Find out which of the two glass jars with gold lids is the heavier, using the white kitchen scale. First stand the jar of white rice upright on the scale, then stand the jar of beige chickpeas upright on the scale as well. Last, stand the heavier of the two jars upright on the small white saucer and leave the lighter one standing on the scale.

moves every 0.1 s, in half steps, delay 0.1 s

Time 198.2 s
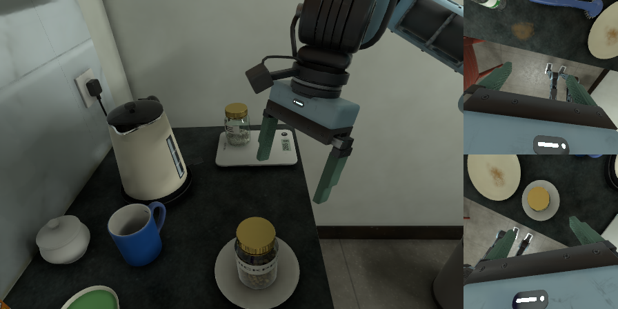C536 R514572329478596484441500581110e565523405 L521563202500600500504500600110e586507161

hold
hold
hold
hold
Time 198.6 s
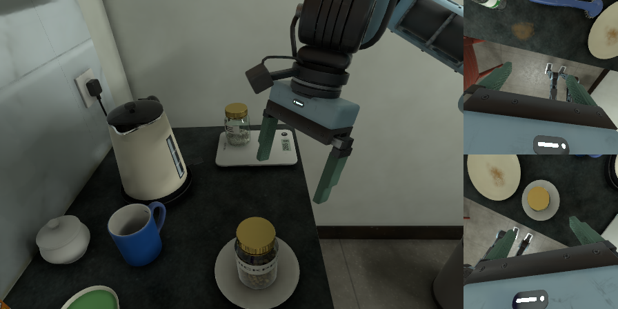C536 R515572329478596484441500581110e565523405 L521563202500600500504500600110e586507161

done
